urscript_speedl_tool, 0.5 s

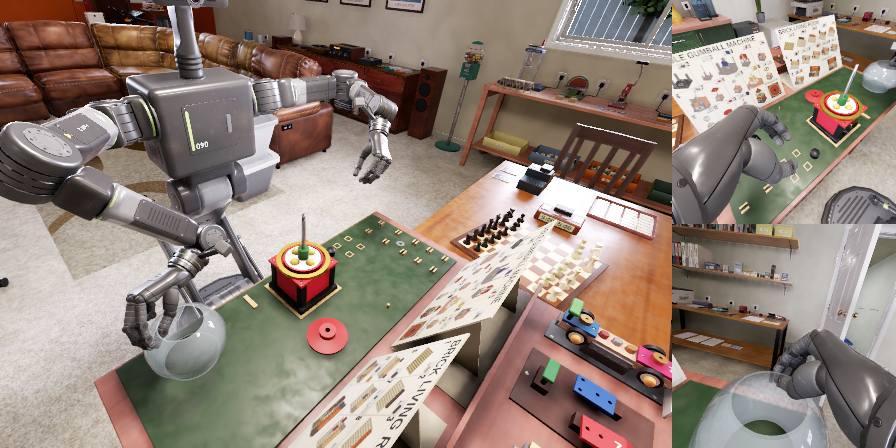R -300 533 331, 7 70 -71, -63 -52 -57, 0, tips 15 40 124, 23 51 124, 7 54 125, -10 42 56, -22 42 51. L 103 438 843, -49 84 -25, -45 0 89, 27, tips 15 -26 125, 23 -68 125, 6 -68 125, -10 -40 66, -21 -39 59. Base. Camera 680, 4 59 80, 100 -7 0

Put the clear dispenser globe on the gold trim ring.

speedl(in_tool([0.123, -0.051, -0.172, 0.16, 0.16, -0.20]), a=5) # right
rq_move(255) # right
set_thumb([0.000, 0.000, 0.000]) # right
set_index([0.000, 0.000, 0.000]) # right
set_middle([0.000, 0.000, 0.000]) # right
set_ring([0.000, 0.000, 0.000]) # right
set_little([0.000, 0.000, 0.000]) # right
speedl(in_tool([0.000, 0.000, 0.000, 0.00, 0.00, 0.00]), a=5) # left
rq_move(184) # left
set_thumb([0.000, 0.000, 0.000]) # left
set_index([0.000, 0.000, 0.000]) # left
set_middle([0.000, 0.000, 0.000]) # left
set_ring([0.000, 0.000, 0.000]) # left
set_little([0.000, 0.000, 0.000]) # left
set_base([0.000, 0.000, 0.000])
